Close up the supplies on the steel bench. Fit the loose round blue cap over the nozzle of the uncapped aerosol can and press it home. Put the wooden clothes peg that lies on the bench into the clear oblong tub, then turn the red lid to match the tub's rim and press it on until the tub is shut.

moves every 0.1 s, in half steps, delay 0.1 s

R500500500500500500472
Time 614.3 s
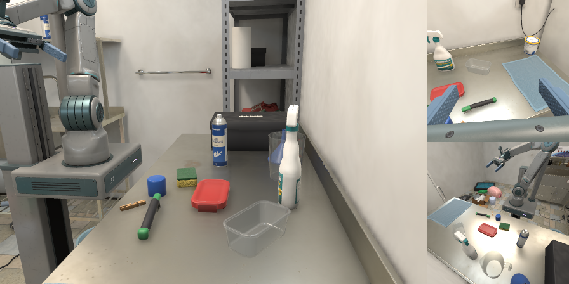C516 R405499438581538455455490411110e389457544

R511512504501494503500
R529530513501484504500
R548546520502474505500
R559558526504468508500
R563564527504464508500
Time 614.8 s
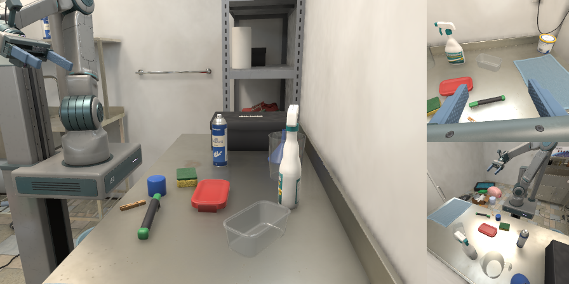C516 R414508442585543470471490405082e387455540

R564566530504462508500
R560566528505464510500
R556568527505464510500
R554572528503464510500
R551572525502464511500
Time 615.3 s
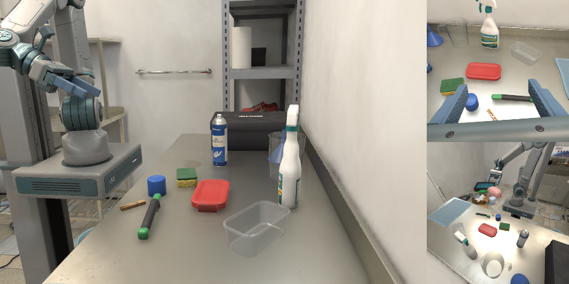C516 R430527450586551501506492401082e387451523

R546574525502464511500
R542578526500466511500
R536580524500466513500
R532582524499466515500
R531584526499466515500
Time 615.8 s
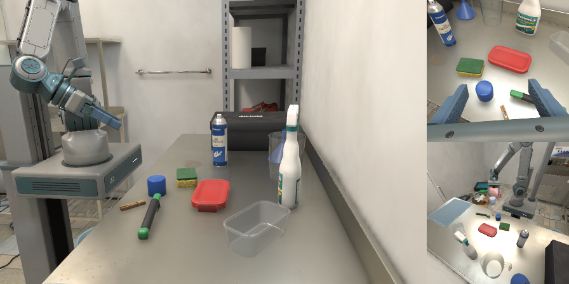C516 R440546456576559526536494407082e392449506

R533584527497466514500
R534586529495466513500
R537588533495466513500
R536588535495466513500
R536584536494468511500e556530433
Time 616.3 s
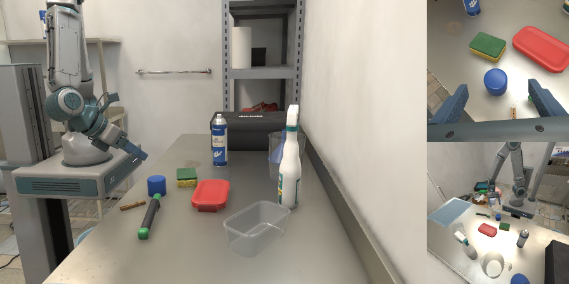C516 R451572465554570547567498426082e409455480

R531570532495474509500e547528447
R523552523495480507500
R514530514496488505500
hold
hold
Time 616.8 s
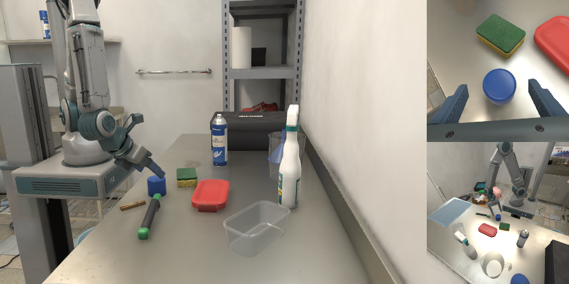C516 R456585471542574552578500437082e418460471

hold
hold
R507520505
R513540511
R517546512
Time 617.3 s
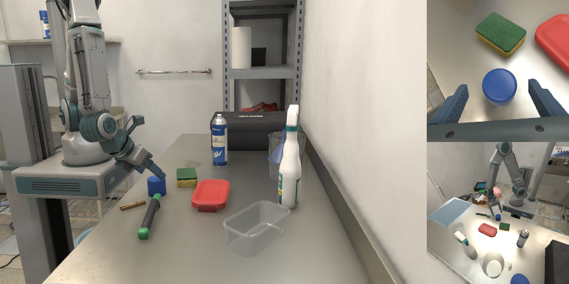C516 R457587472542574552578500437082e419460470

R514542514
R510538514
R509532510
R507518505
hold
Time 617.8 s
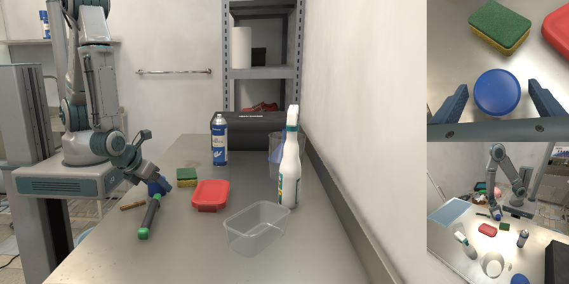C516 R460598475542574552578500437082e426467461

hold
R500498500500500500460
R500500500500500500460
R500500500500500500460
hold
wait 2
